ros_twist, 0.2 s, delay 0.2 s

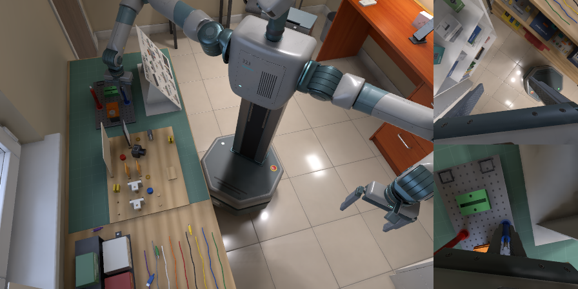R 263 -649 820, 0 0 -100, -39 92 0, 17. L 433 531 1089, 0 0 -100, 0 -100 0, 128. Base. Camera 930 214 1928, -49 -23 -84, -48 87 5

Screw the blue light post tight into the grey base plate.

right_twist: {linear: {x: 0.000, y: 0.000, z: 0.000}, angular: {x: 0.00, y: 0.00, z: 1.04}}
right_gripper: {position: 0.032}
left_twist: {linear: {x: 0.000, y: 0.000, z: 0.000}, angular: {x: 0.00, y: 0.00, z: 0.00}}
left_gripper: {position: 0.128}
cmd_vel: {linear: {x: 0.000, y: 0.000}, angular: {z: 0.00}}
